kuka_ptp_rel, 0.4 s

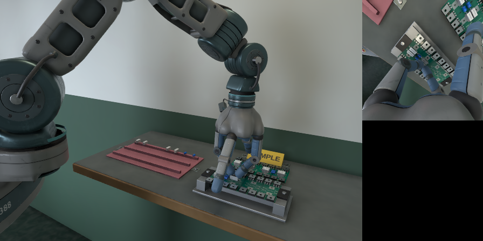R joints -2 -15 32 96 0 52 51, 626 129 65, 0 0 -100, 83 -56 0, 0, tips 0 -9 157, 120 0 142, 0 10 158, -117 0 144. Torso joints 558. Base. Camera 455 -417 341, 6 96 -27, 100 -6 3

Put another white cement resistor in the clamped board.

PTP_REL {A1 -0.01, A2 0.02, A3 0.47, A4 0.05, A5 0.00, A6 -0.51, A7 -0.01}
